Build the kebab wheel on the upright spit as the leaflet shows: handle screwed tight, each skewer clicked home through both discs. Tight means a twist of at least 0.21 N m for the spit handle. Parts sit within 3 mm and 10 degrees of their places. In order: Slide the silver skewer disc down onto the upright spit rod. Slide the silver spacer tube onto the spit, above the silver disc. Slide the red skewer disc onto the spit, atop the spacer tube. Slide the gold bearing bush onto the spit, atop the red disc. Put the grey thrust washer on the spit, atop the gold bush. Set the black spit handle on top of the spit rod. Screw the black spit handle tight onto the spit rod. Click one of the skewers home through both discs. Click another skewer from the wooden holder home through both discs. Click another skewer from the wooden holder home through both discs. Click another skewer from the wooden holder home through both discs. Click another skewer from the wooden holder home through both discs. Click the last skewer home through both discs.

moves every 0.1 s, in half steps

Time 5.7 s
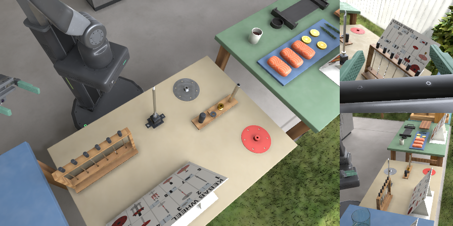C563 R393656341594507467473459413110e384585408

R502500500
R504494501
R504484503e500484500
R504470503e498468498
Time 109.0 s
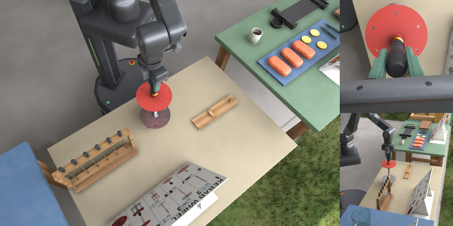C563 R491672368500600500550500414029e474558442

R498496502500610502500
R499496504500610502500
R499496504500608502500
R500496502500610500500
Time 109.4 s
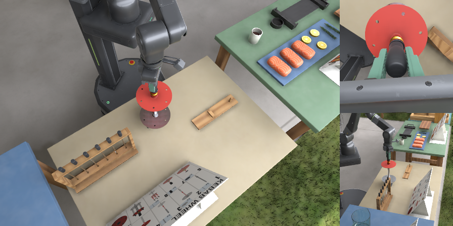C563 R491672368500600500482500402029e474558442

R500496502500612500500
R500496502500604500500
R500496502500566500500
R500496502500526500500
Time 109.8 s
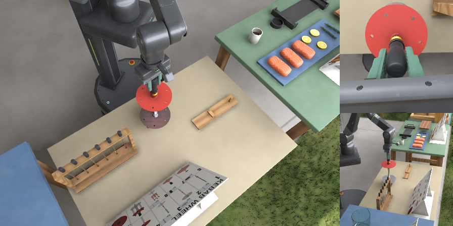C563 R491672368500600500423500436029e474558441

hold
hold
R500496502498502500513
hold
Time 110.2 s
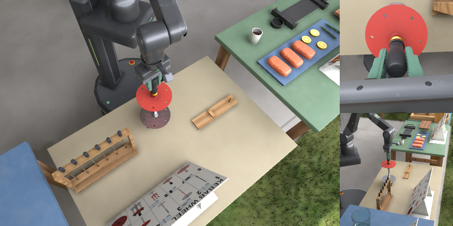C563 R491672368500600500423500436029e474558442

hold
hold
hold
hold
hold
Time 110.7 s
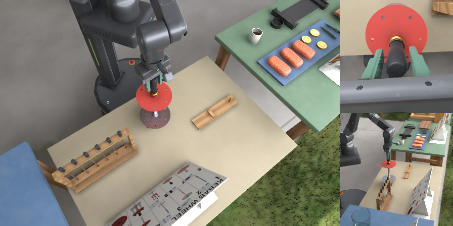C563 R491671368500600500422500437042e474558442

hold
R498480502
R498458502
R498432500495498495500
R497416495489496492500
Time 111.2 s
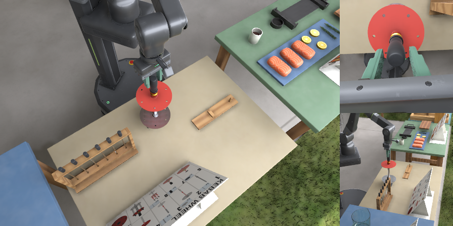C563 R491663368501600498423500437042e472555446

R490414488485498490500
R481426477486500488500
R471454465484500485500
R462486456482502485500
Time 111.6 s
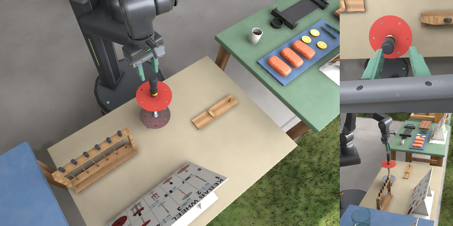C563 R488648364509599488423500436042e465551453

R455520447478504483500
R452544442475502480500
R452558442473500478500
R453566447473500478500
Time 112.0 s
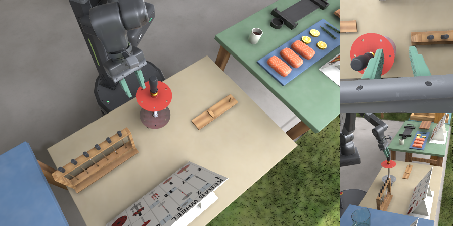C563 R478654351523593472422500437042e460553447

R455568447471500477500
R455570447471500477500
R455570449475500480500
R457568451478500483500
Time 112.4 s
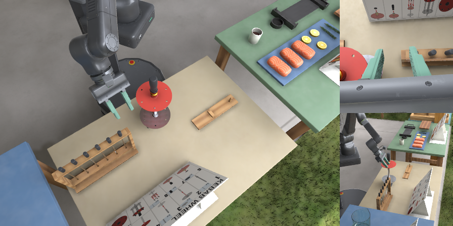C563 R468670339537581454422500437042e453560433

R464562460482500487500
R472552470487500492500
R484538483493500495500
R495528495
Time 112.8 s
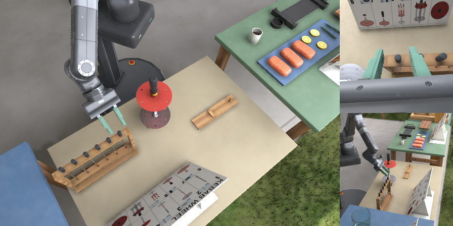C563 R461683330544571445422500437042e447569422

R500514502
R501504504
hold
hold
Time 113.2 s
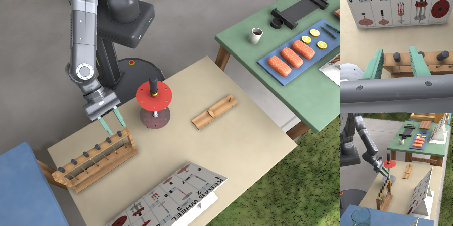C563 R460686330544571445422500437042e446570420

R502512502500500500482
R502526502
R502532502
R502526500
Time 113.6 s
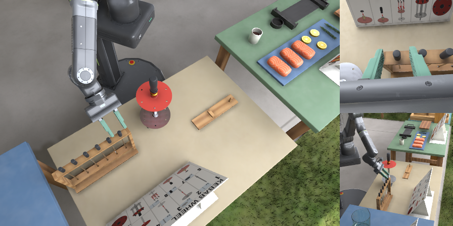C563 R461690330544571445422500437042e446572418

R502522502
R500516502
hold
hold
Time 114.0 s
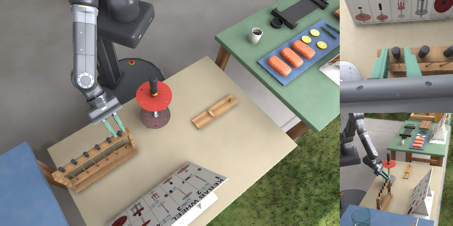C563 R461694330544571445422500437024e445574415

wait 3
R502500502500500500476
hold
hold
R500498502
hold
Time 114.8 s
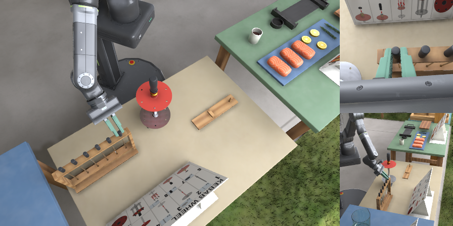C563 R461694330544571445422500437012e445574415

hold
R500488502
R500468502
R502442502
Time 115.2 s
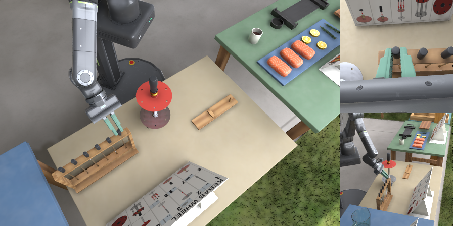C563 R461690330544571445422500437012e445573417

R502418502
R500402502
R500394502
R500392502
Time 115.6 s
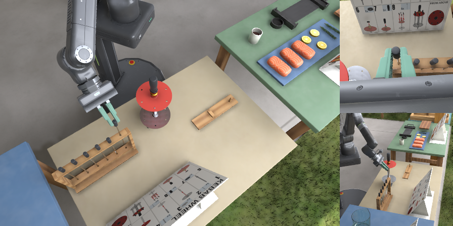C563 R461668331544571445422500437012e447563429

R500392502
R502392502
R502394502
R514404504
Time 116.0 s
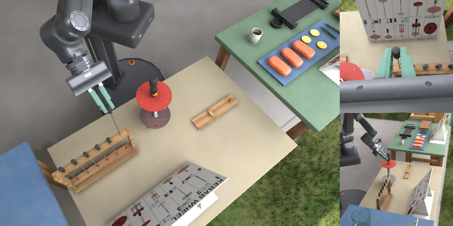C563 R461645331544571445422500437012e449555441

R531422509500498500500
R556440515500496500500
R582458522500492500500
R597474531498490500500
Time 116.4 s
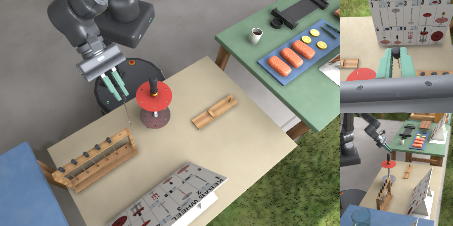C563 R475633334546571447425500434012e453551450

R602486537498490500500
R596490549500490500500
R583494565500492500500
R564492582500494498500
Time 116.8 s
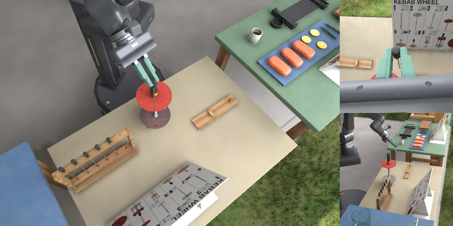C563 R495632346550571450429499429012e458549458

R546492598500494500500
R531494602
R521496600500496500500
R515500589502494500500
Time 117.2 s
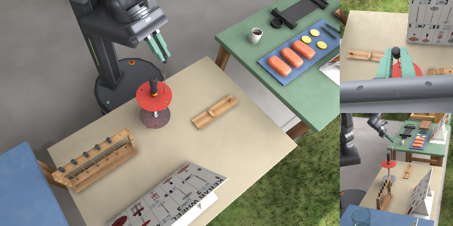C563 R501630368551571451432499427012e456544475

R512506571
R508512544500496500500
R505520521
R501518506
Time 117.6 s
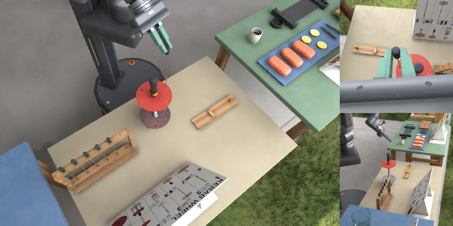C563 R503634376552571453433499426012e454543482

hold
hold
hold
R502510502
R502520502
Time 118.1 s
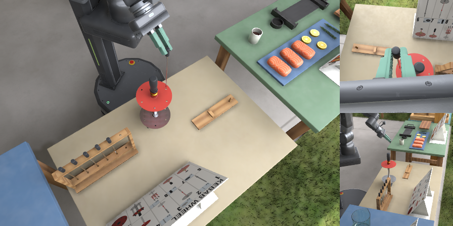C563 R503636376552571453433499425012e454544481

R502528500
R500534500
R500554502
R500572502500500498500
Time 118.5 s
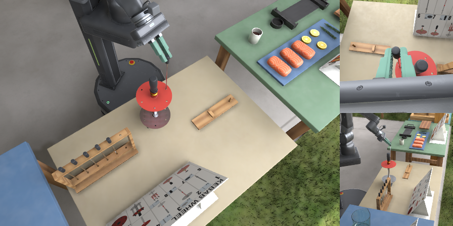C563 R503646376552571453433499425012e456544476

R500586500
R498592500
R498594500502500500500
R500592502
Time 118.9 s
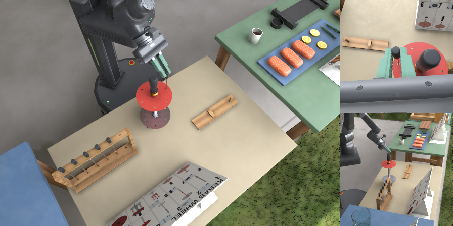C563 R502667375553571453433501426012e461548460

R500576502
R500560502
R499542504
R499532504
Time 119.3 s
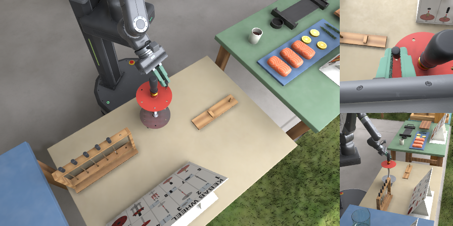C563 R502679375552571453433501426012e463553447

R499528504
R500526502
R500526502
R500522502
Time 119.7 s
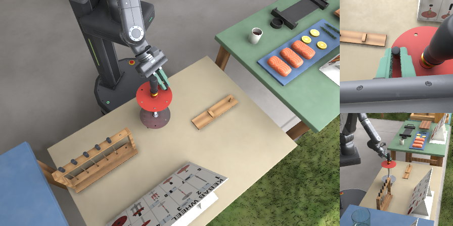C563 R503684376553571453433501425012e463556441

R498512502500500500500
R500504502
R500498502
R500492502
